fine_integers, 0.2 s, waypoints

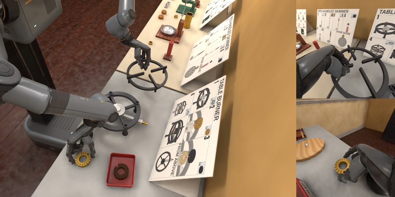R 447 -422 796, 34 -51 -79, -88 -47 -8, 37, tips 17 10 124, 27 82 125, 6 44 75, -13 40 67. L 563 35 917, 30 -44 -85, -76 -64 6, 0, tips 17 -38 123, 24 -55 125, 6 -54 125, -14 -43 55. Camera 675 -657 1571, -5 61 -79, 96 24 12
44677,-42169,79631,23294,-14421,8621,3702,1652,960,12388,2677,8230,12528,560,4395,7497,-1312,4040,6662,56266,3505,91687,25212,-11465,6853,33,1681,-3772,12298,2423,-5542,12500,560,-5368,12476,-1362,-4333,5547

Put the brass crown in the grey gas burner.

44613,-42168,79671,23386,-14479,8608,1879,1752,2455,12239,2526,6670,12278,560,4395,7197,-1312,4040,6412,56232,3481,91908,25136,-11433,6858,0,2333,-7077,10595,2224,-3362,11416,560,-4327,11911,-1351,-4320,5603
